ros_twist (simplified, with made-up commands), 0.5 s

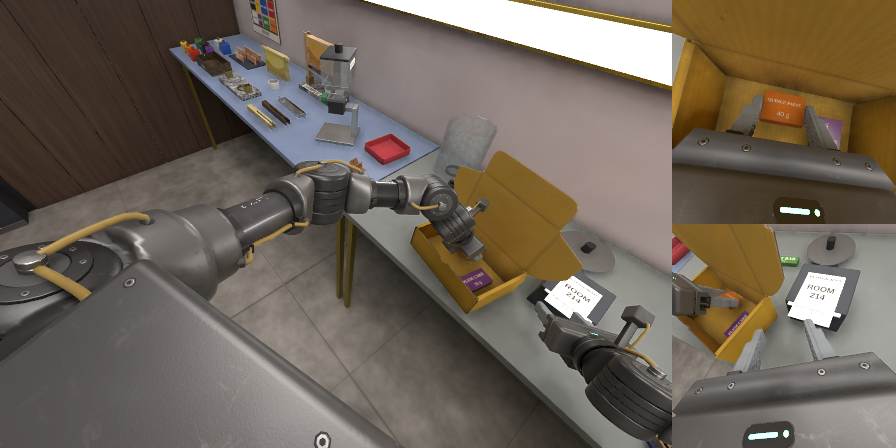R 545 -210 125, 80 17 -57, 21 -98 0, 54. L 687 -23 45, 50 -33 -80, -55 -84 0, 57. Base. Camera 116 41 663, 55 35 -76, 54 -84 0

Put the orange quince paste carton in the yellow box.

right_twist: {linear: {x: 0.000, y: 0.000, z: 0.000}, angular: {x: 0.00, y: 0.00, z: 0.00}}
right_gripper: {position: 0.054}
left_twist: {linear: {x: -0.005, y: 0.003, z: -0.041}, angular: {x: 0.14, y: 0.22, z: 0.00}}
left_gripper: {position: 0.053}
cmd_vel: {linear: {x: 0.000, y: 0.000}, angular: {z: 0.000}}
